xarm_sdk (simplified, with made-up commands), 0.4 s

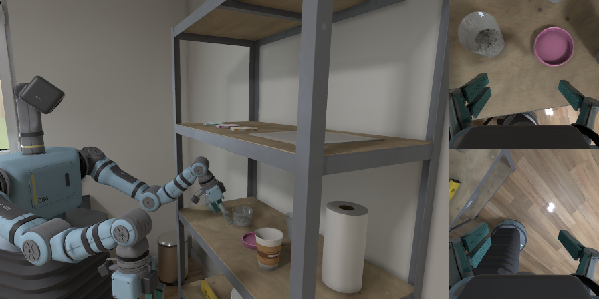R 552 -212 49, 0 0 -100, 0 -100 0, 120. L 568 329 84, 34 26 -90, 59 -81 -1, 120. Camera 894 -649 525, -31 93 -17, 95 32 0
right.set_servo_cartesian([552.1, -211.8, 48.6, -179.9, 0.1, 0.0])
right.set_gripper_position(850)
left.set_servo_cartesian([568.1, 329.0, 84.1, -179.1, -25.2, 35.9])
left.set_gripper_position(850)

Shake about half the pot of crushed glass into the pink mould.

right.set_servo_cartesian([552.1, -212.0, 48.5, -180.0, 0.0, 0.0])
left.set_servo_cartesian([515.5, 412.2, 82.6, -179.5, -37.1, 47.1])
